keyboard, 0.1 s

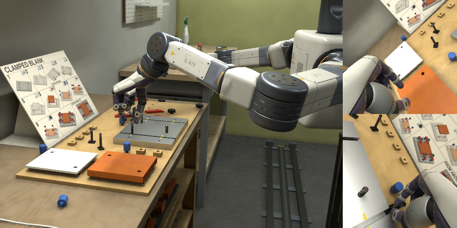R -136 440 1471, 0 100 -1, -90 -1 -43, 0, tips 15 36 124, 17 55 125, 6 44 65, -10 42 58, -22 41 52. L -102 318 1019, -1 100 0, 93 1 -36, 9, tips 15 -30 125, 15 -64 125, 6 -43 74, -10 -40 66, -21 -39 60. Base. Camera 494, 1 29 96, 100 -3 0

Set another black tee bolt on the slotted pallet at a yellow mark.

R> d1 s1
